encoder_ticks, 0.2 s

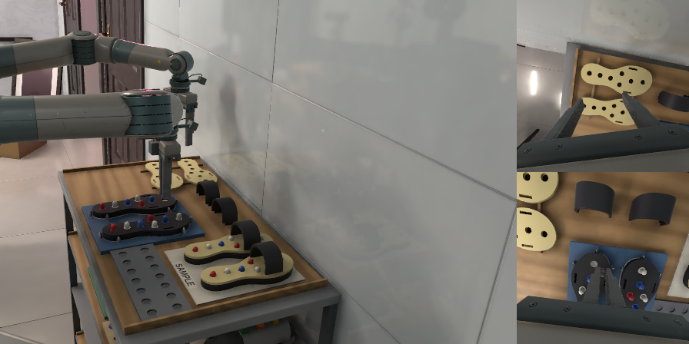R joints 97 27 -105 100 -85 77 -108, 604 -107 77, -1 0 -100, -1 -100 0, 12. L joints 97 24 -98 68 -82 87 -118, 746 181 135, 0 0 -100, 32 -95 0, 90. Torso joints 653. Base. Camera 173 -1457 726, 44 81 -38, 89 -45 7
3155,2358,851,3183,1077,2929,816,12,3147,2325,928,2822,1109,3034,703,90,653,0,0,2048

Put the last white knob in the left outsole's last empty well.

3134,2320,848,3150,1061,2913,825,0,3148,2325,928,2823,1110,3035,703,90,653,0,0,2048
